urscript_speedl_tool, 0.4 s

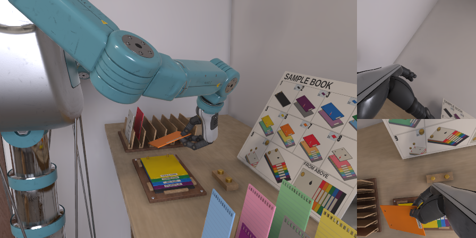R 19 275 875, -68 43 60, 46 88 -12, 0, tips 15 42 123, 20 53 125, 1 52 125. L -155 98 1241, 75 6 -66, -63 34 -70, 96, tips 15 12 123, 21 -106 124, 4 -106 125. Base. Camera 384, 0 25 97, 100 1 0

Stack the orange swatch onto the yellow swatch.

speedl(in_tool([-0.092, 0.021, 0.010, 0.32, -0.14, 0.75]), a=5) # right
rq_move(255) # right
set_thumb([0.000, 0.000, 0.000]) # right
set_index([0.000, 0.000, 0.000]) # right
set_middle([0.000, 0.000, 0.000]) # right
speedl(in_tool([0.000, 0.000, 0.000, 0.00, 0.00, 0.00]), a=5) # left
rq_move(0) # left
set_thumb([0.000, 0.000, 0.000]) # left
set_index([0.000, 0.000, 0.000]) # left
set_middle([0.000, 0.000, 0.000]) # left
set_base([0.000, 0.000, 0.000])
